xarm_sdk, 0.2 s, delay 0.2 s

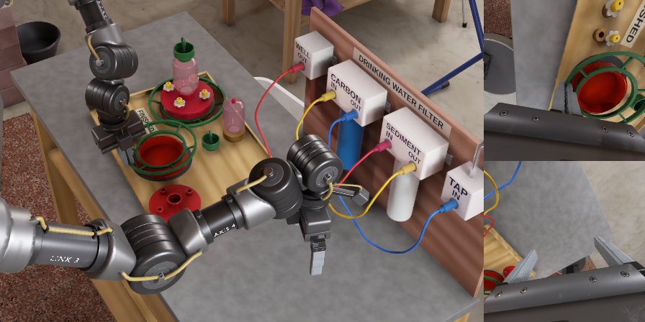R 647 -89 238, 0 0 -100, 0 -100 0, 110. L 337 387 53, 11 5 -99, 94 33 12, 3. Camera 354 -1004 1388, 13 70 -70, 98 -18 0
right.set_servo_cartesian([646.8, -88.9, 238.4, 180.0, 0.0, 0.0])
right.set_gripper_position(850)
left.set_servo_cartesian([336.9, 387.3, 52.9, 173.0, -0.4, 109.4])
left.set_gripper_position(20)

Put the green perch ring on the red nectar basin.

right.set_servo_cartesian([646.4, -89.0, 238.6, 180.0, 0.0, 0.0])
left.set_servo_cartesian([338.3, 388.1, 50.7, 179.7, -0.4, 109.0])
left.set_gripper_position(0)
